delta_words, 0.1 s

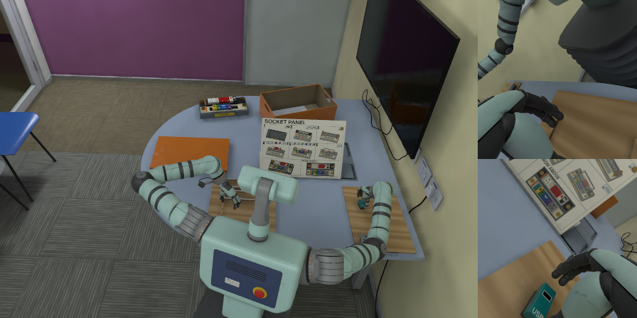R 607 1365 1182, 0 100 0, -13 0 99, 56, tips 13 5 105, 20 74 106, 6 73 105. L -21 1289 1091, 0 100 0, -86 0 52, 54, tips 13 -6 104, 20 -72 106, 5 -73 105. Base. Camera 1419, 1 68 73, 100 -2 0

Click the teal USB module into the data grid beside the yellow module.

R right 1 down 12 tipaway 0 close 8t500505500i500496500m500495500 L right 0 tipaway 0 close 1t500501500i500500500m500500500 B500500500
